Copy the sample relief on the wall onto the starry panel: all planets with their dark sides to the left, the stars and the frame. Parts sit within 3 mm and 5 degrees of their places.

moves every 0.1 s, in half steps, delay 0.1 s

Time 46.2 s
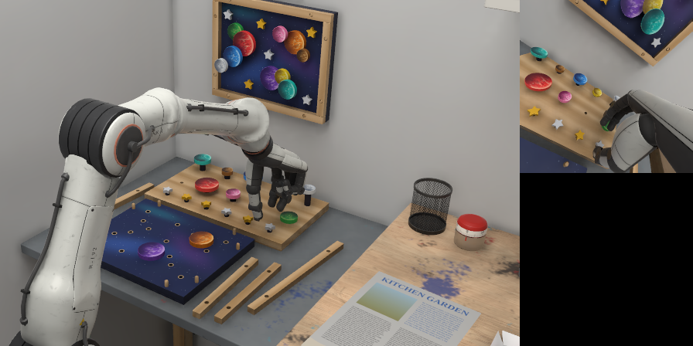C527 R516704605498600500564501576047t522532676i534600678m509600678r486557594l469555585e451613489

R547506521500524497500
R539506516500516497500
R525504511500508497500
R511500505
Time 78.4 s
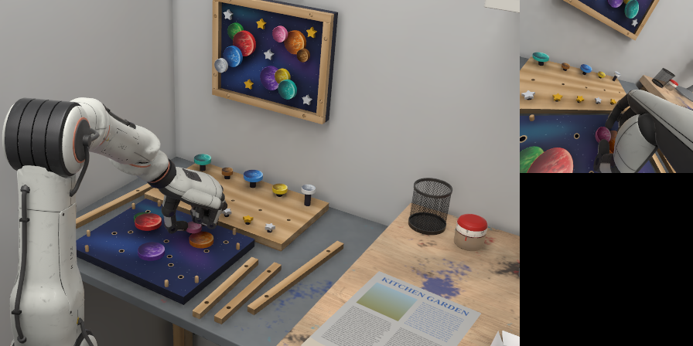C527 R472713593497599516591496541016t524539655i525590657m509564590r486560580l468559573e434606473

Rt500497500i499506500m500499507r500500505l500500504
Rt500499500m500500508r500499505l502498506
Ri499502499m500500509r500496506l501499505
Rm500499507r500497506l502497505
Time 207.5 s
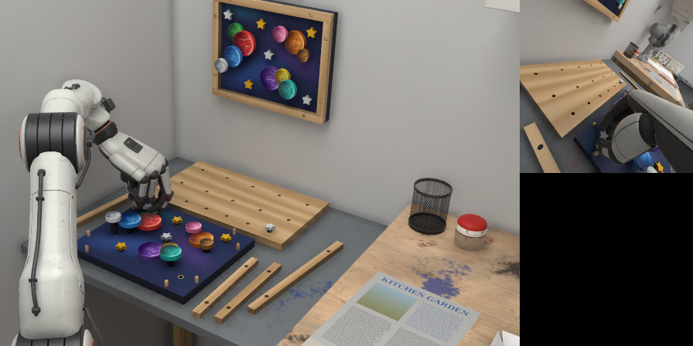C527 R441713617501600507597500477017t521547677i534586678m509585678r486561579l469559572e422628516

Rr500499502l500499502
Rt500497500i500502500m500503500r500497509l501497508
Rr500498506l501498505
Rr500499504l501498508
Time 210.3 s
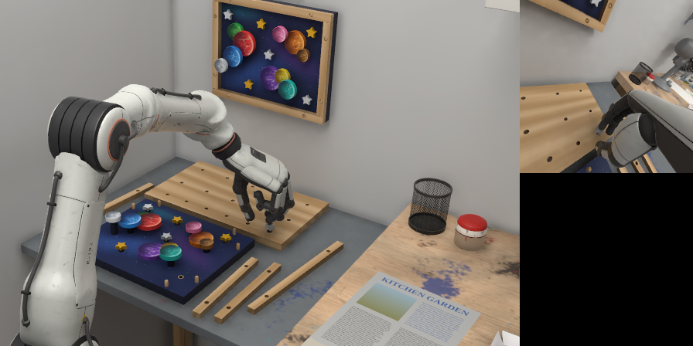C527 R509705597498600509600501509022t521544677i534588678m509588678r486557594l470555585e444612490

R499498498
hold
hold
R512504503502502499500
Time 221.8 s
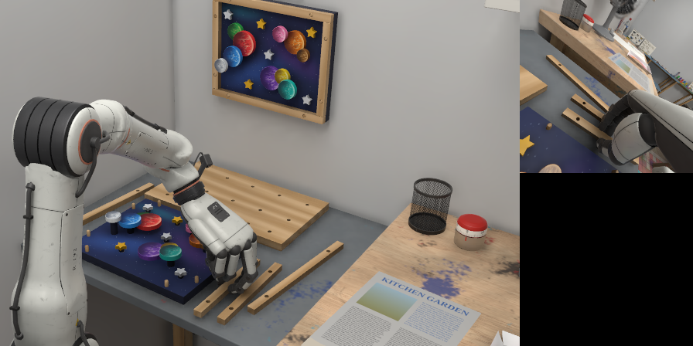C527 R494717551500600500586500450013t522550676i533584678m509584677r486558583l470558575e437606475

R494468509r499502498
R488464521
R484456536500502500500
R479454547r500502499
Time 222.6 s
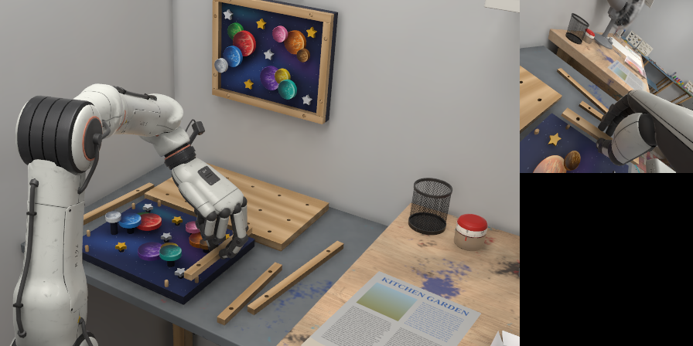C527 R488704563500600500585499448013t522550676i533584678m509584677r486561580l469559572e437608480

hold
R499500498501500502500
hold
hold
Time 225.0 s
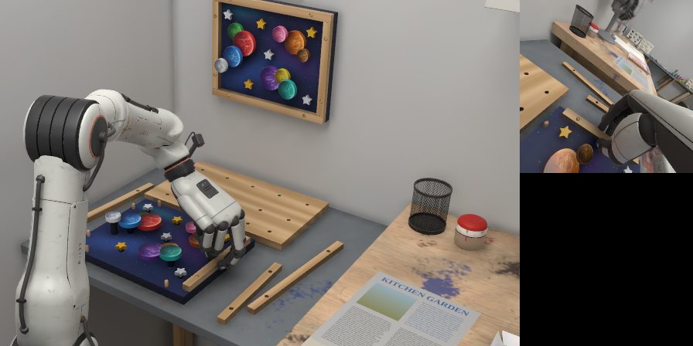C527 R487713565500600501585501447013t522550676i533584678m509584677r486561580l469559572e437609484

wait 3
R502500499
hold
hold
Rt500511497i499494498m500495499
R502498499t500505498i500497499m500498499
Rt500499500i500501500m500500499
R500498500m500501500
Rt500499500i500502500m500502500
Rt500498500i500502500m500502500
R502498499i500502500m500502500
Ri500502500r500499501l500499501
Rt500498500m500501500r500497504l500498505
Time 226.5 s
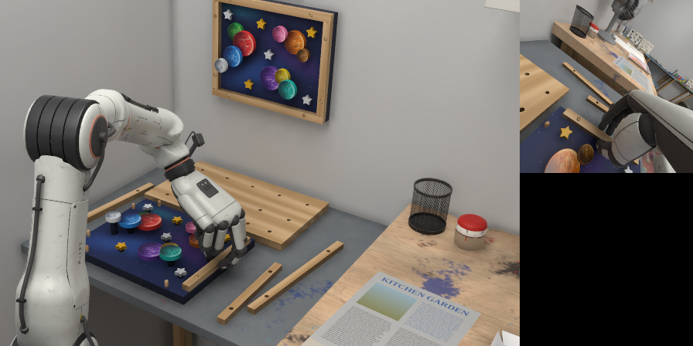C527 R487713565500600501585501447019t521547676i533587678m509587677r486561580l469559572e437609484

R500494497i500501500m500501500r500495506l500498504
R500488497t500498501m500501501r500498509l501498508
R500480497i500501500m500501501l501499505
R500476497r500499504l500500504
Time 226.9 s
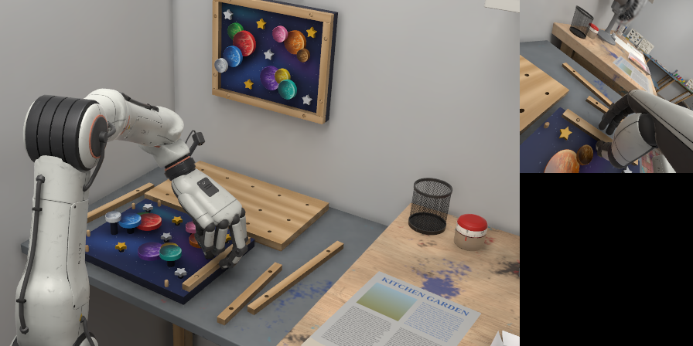C527 R487712565500600501585501447023t521545676i533589678m509589677r486557587l469557578e437609484

R518480497500502500500t501499500r500500503l500500502
R539488496t501500500i500499500m500499500r500500503l501500502
R568490496500502500500l501500502
R587488494500504500500r500500502l501500502
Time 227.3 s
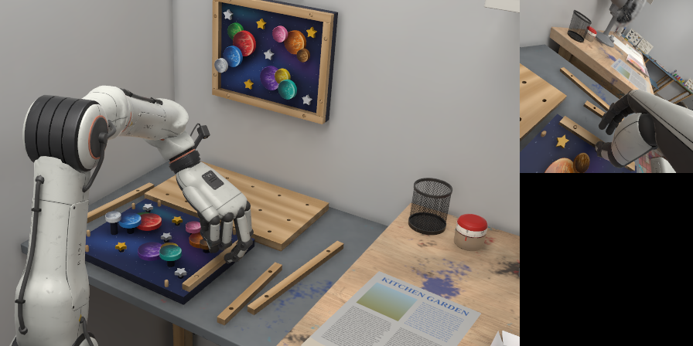C527 R491708565500600501585501447024t521544677i533589678m509589678r486557592l469556583e438609483

R599488493500506500500l500499501
R601492494500506500500
R597496495499508498500
R591502494500510497500
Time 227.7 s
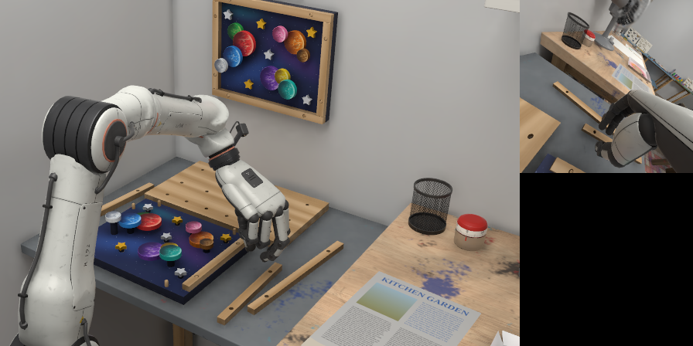C527 R512706564499600501583501444023t522544677i533588678m509588678r486557594l469555584e445611487

R577514494500510497500
R555524495500508497500
R532524497
R513518498500502497500
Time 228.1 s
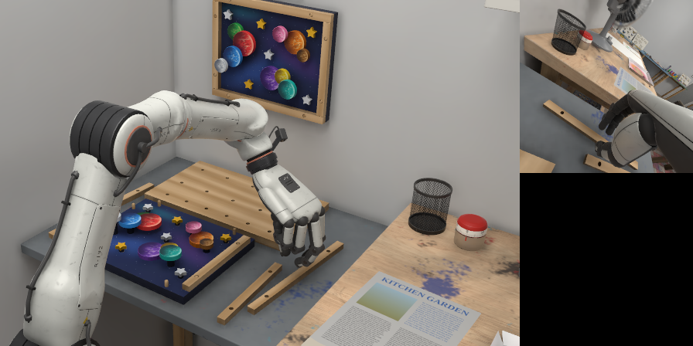C527 R530709563499600500578501438023t522544677i533588678m509588678r486557594l469555584e453615494

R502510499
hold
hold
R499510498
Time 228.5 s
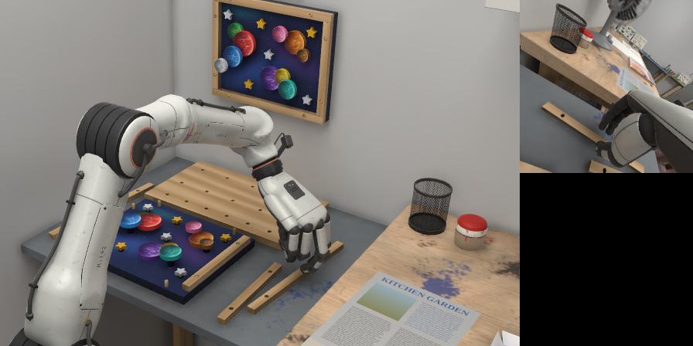C527 R530712563500600500578500437023t522544677i533588678m509588678r486557594l469555584e453616494

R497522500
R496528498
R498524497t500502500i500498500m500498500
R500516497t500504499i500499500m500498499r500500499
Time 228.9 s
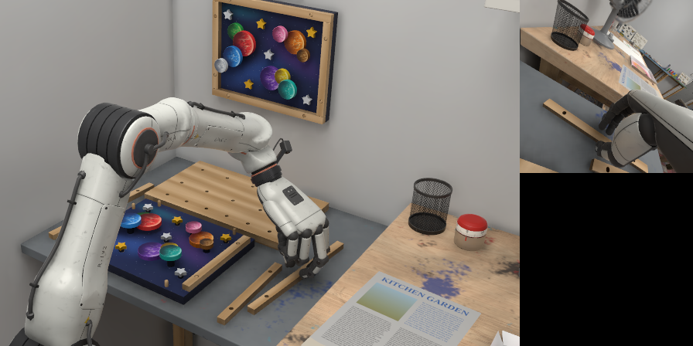C527 R530716563500600500578500437023t522544677i533588678m509588678r486557594l469555584e454616495

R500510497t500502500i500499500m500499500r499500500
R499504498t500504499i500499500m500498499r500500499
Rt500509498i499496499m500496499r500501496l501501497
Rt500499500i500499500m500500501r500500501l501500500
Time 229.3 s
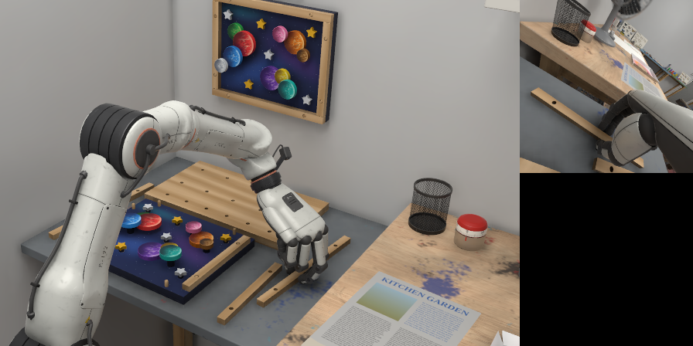C527 R530719563500600500578500437018t522547676i533587678m509586678r486557594l469555584e454617496

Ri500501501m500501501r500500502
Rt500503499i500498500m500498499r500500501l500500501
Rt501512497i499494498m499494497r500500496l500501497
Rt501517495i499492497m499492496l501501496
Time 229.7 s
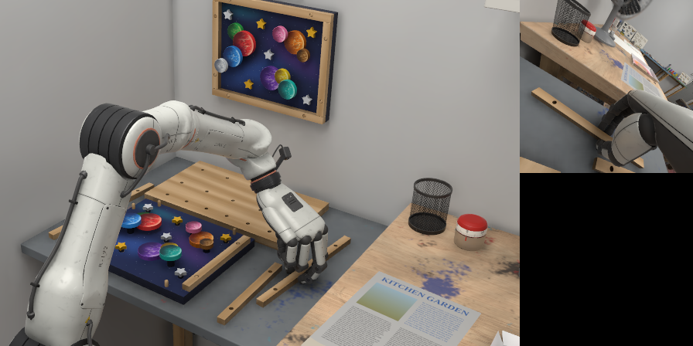C527 R530719563500600500578500437017t522548676i533586678m509586678r486557594l470555584e454617496

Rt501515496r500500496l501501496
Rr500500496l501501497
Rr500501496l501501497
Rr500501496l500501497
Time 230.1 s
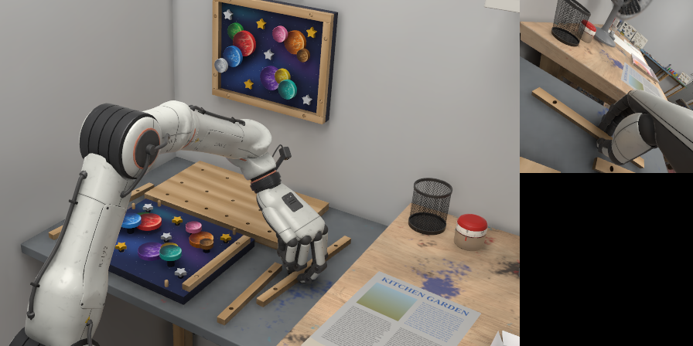C527 R530719563500600500578500437013t521551676i533585677m509585677r486557587l470557579e454617496

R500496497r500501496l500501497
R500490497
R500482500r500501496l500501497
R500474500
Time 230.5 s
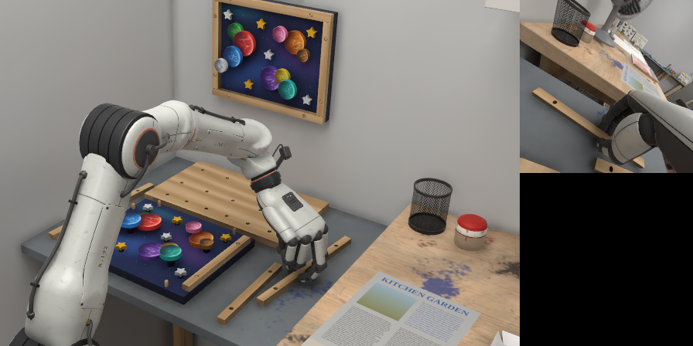C527 R530718563500600500578500437013t522551676i533585677m509585677r486558583l470558575e454617496

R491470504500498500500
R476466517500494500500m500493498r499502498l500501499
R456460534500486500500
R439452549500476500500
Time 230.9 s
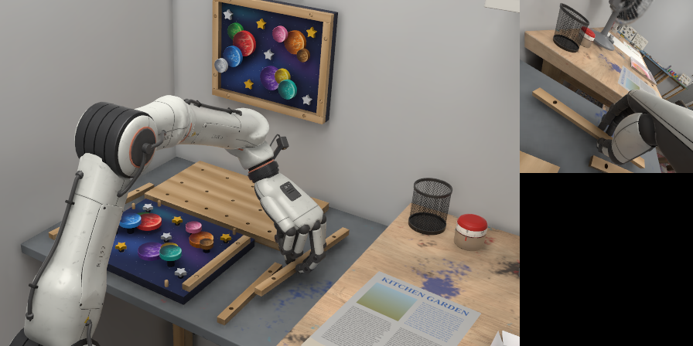C527 R527711566500600500580500440013t522551676i533585678m509585677r486560580l469560573e451615494

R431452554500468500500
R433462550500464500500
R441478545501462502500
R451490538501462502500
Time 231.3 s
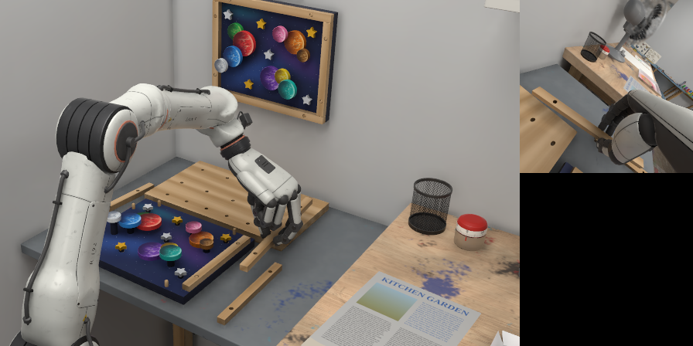C527 R514703576501600499591499458013t522551676i533585677m509585678r486560580l469560573e446613492

R456496534503462500500
R459498532503462500500
R458498530501462502500
R458498530501462502500
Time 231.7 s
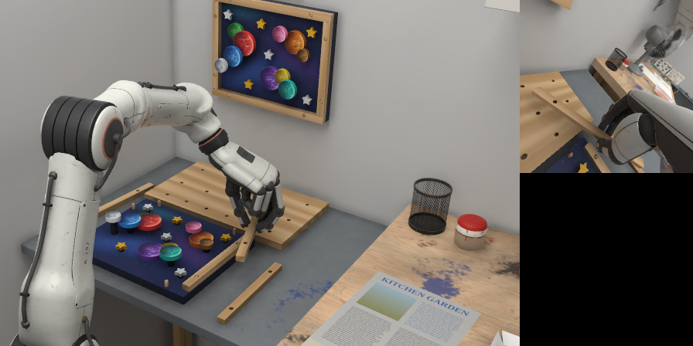C527 R504701585501600499599499485013t522551676i533585677m509585678r486560580l469560573e441611489

R459498532504462502500
R459498532502460503500
R459498532501460502500
R459498532503462500500
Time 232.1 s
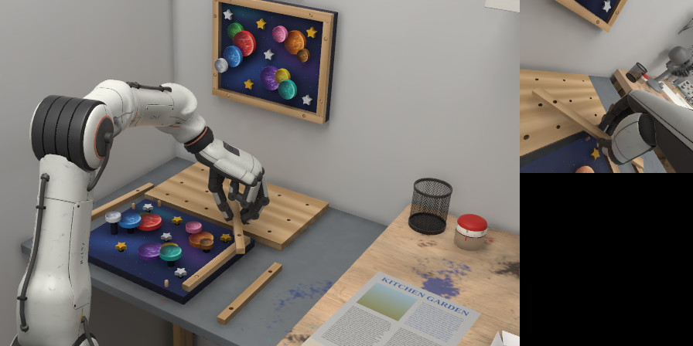C527 R494701592500600499599500515013t522551676i533585677m509585678r486560580l469560573e439610486

R458500530503462500500
R458498530503462500500
R459498532502462503500
R459498532502462503500
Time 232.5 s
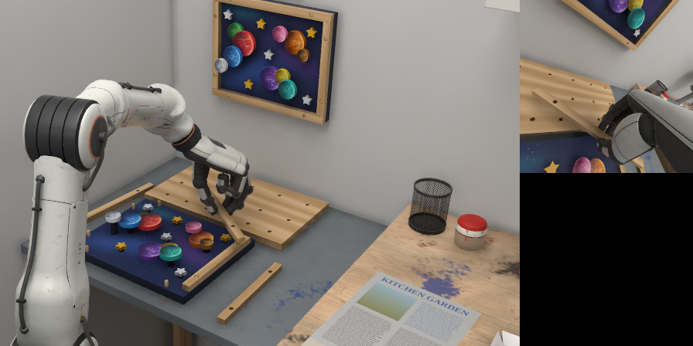C527 R485701599501600499591499542013t522551676i533585677m509585678r486560580l469560573e437609484

R460498531503462500500
R463500527503464500500
R469504522502466503500
R475506520502468503500
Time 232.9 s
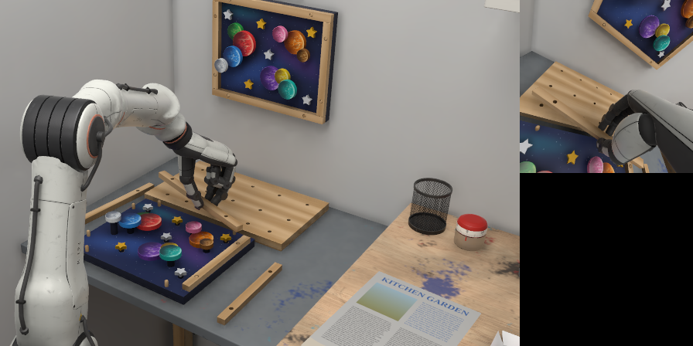C527 R475702607501600499573500569013t522551676i533585677m509585678r486560580l469560573e437609483

R483508514502472503500
R489512508502474503500
R495512503501480502500
R498508501503488500500
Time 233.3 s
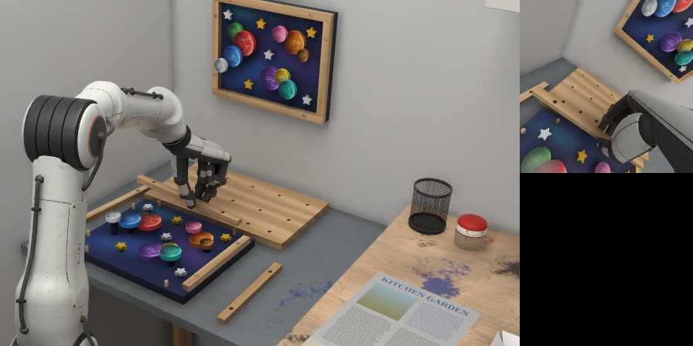C527 R471704610501600499558500581013t522551676i533585677m509585678r486560580l469560573e437609484

R500504497503494500500
hold
R503498498501500502500
R502498499
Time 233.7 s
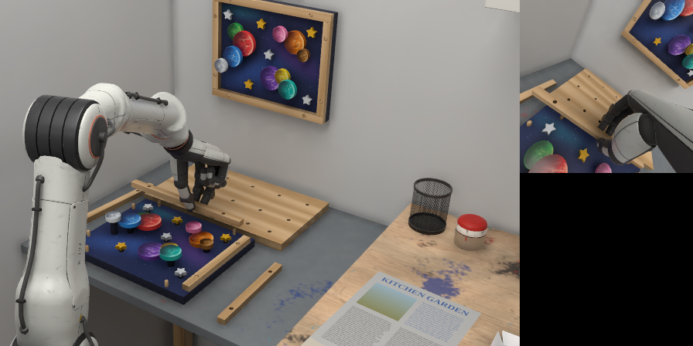C527 R471705611501600500553500585013t522551676i533585677m509585678r486560580l469560573e437609483

R500498497501500502500
hold
hold
R508492494
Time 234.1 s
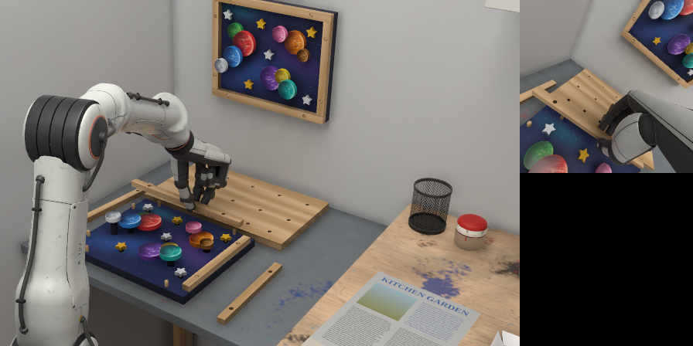C527 R471705611500600500553500585013t522551676i533585677m509585678r486560580l469560573e438609483

R516488488
R526490481500498500500
R530500476
R523506481
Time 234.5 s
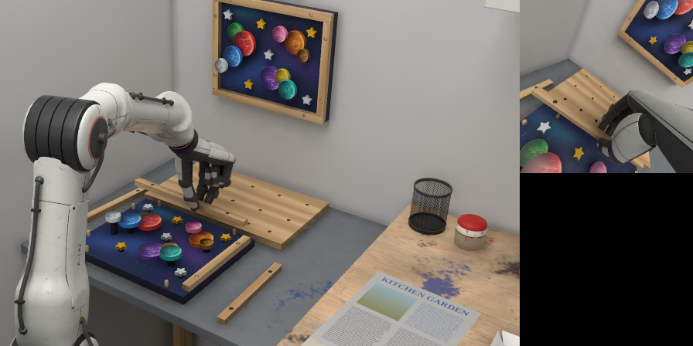C527 R474704609500600500553500585013t522551676i533585677m509585678r486560580l469560573e438608482

R512508489499500498500
hold
R500500497
hold
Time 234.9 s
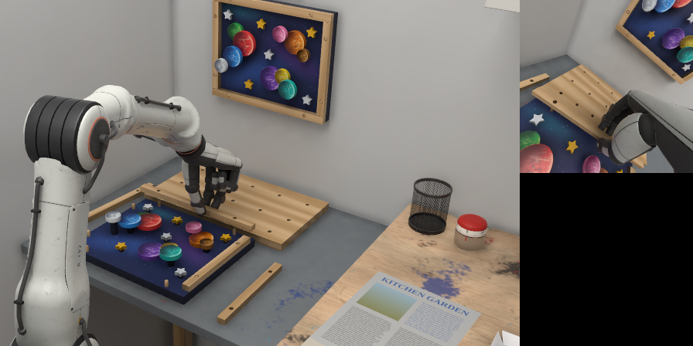C527 R477706606501600500552500585013t522551676i533585677m509585678r486560580l469560573e439608481

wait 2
R499500498
R499504498499500498500
R500508497
R500508497
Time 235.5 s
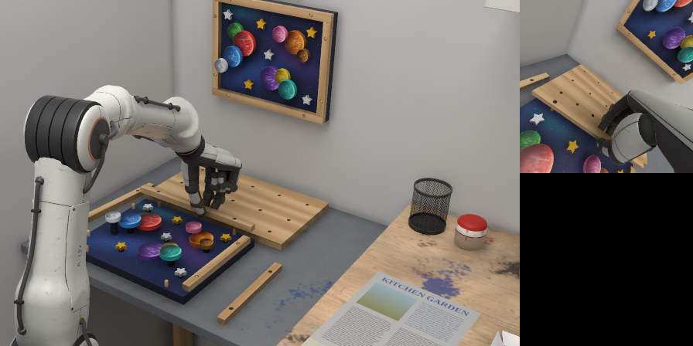C527 R477707606502600499552500585013t522551676i533585677m509585678r486560580l469560573e439608482

R500510497
R500510497
R500506497
R500504497
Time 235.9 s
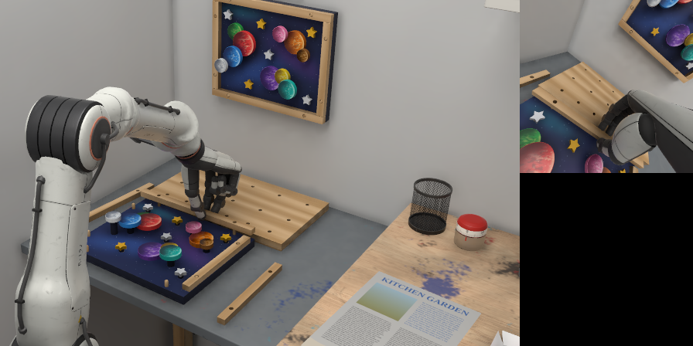C527 R477709606502600499552500585013t522551676i533585677m509585678r486560580l469560573e439608482

R500504497
R500504497
R499504498
R499506498
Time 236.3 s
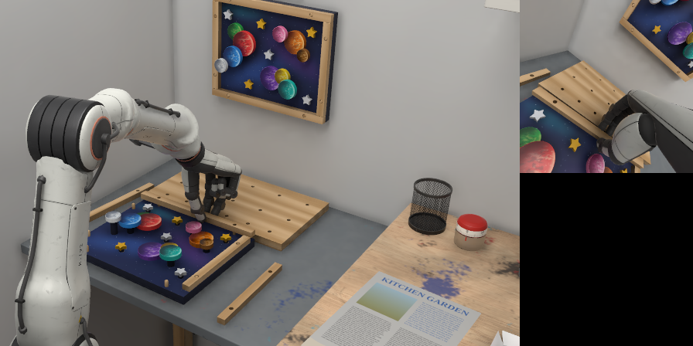C527 R477710606502600499552500585013t522551676i533585677m509585678r486560580l469560573e439609483

R500506497
R500506497
R502504499
R500504500
